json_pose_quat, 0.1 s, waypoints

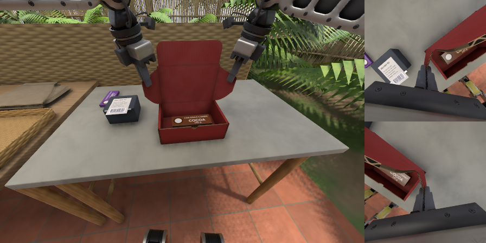R 552 -146 970, 16 16 -97, 86 -51 5, 2. L 504 139 970, 20 -10 -97, -65 -76 -6, 2. Base. Head 3 41. Camera 124 4 1135, 75 4 -66, 5 -100 0
{"right": {"position": [0.552, -0.146, 0.970], "rotation": [0.031, -0.861, -0.495, -0.109], "gripper": 0.002}, "left": {"position": [0.504, 0.139, 0.970], "rotation": [0.012, 0.931, -0.347, 0.114], "gripper": 0.002}, "base": [0.000, 0.000, 0.000], "head": [0.049, 0.720]}

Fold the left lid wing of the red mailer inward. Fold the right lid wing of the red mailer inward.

{"right": {"position": [0.542, -0.142, 0.969], "rotation": [0.022, -0.897, -0.421, -0.129], "gripper": 0.000}, "left": {"position": [0.496, 0.131, 0.968], "rotation": [0.002, 0.955, -0.268, 0.131], "gripper": 0.000}, "base": [-0.001, 0.000, 0.001], "head": [0.042, 0.719]}
